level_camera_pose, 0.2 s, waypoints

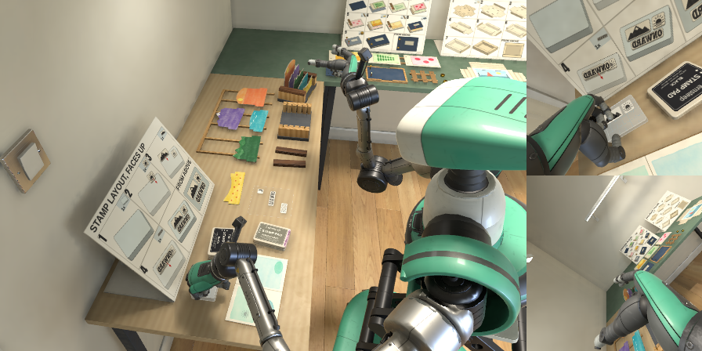R 177 492 1008, -74 1 68, 68 2 74, 96, tips 15 -12 123, 23 106 124, 6 106 125, -10 40 66, -21 39 60. L -136 860 476, 10 99 4, 99 -9 -13, 16, tips 17 -25 106, 18 -69 107, 6 -44 74, -10 -40 66, -21 -40 59. Base. Camera 878, 0 70 72, 100 0 0
R544623502426501568568502574096t500500500i500500500m500500500r500500500l500500500 L466715369510599504599491487016t500500500i500500500m500500500r500500500l500500500 B500500500

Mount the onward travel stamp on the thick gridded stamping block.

Rl500500501 L466716369511599504599490487017i499500501
